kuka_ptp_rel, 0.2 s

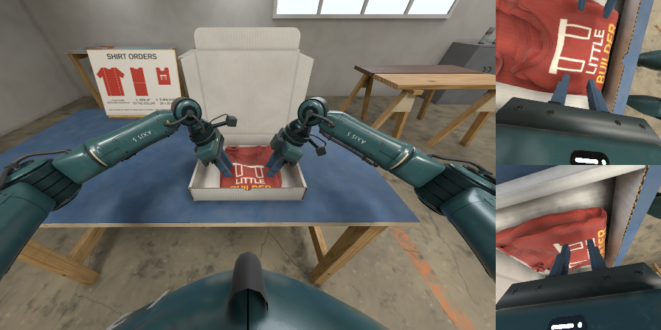R joints 71 33 -65 93 -92 85 -35, 495 -71 64, 0 41 -91, -100 -1 -1, 33. L joints 73 32 -68 92 -90 83 -34, 495 63 64, -1 -41 -91, -100 0 1, 33. Torso joints 289. Base. Head 0 42. Camera 113 0 424, 74 0 -67, 0 -100 0

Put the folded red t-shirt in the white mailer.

R: PTP_REL {A1 1.80, A2 -2.00, A3 0.38, A4 -4.94, A5 0.85, A6 1.07, A7 -2.52}
R: GRIP(34.1)
L: PTP_REL {A1 1.40, A2 -1.79, A3 0.63, A4 -5.09, A5 1.37, A6 1.23, A7 -2.84}
